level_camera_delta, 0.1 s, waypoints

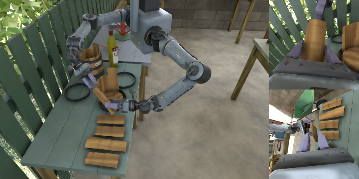R -247 692 832, 58 58 -57, -78 59 -20, 30. L -153 778 767, -98 1 17, 15 49 86, 73. Base. Camera 970, 0 66 75, 100 1 0

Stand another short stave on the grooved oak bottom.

R512512492500500501500 L500500500500500500490 B500500500
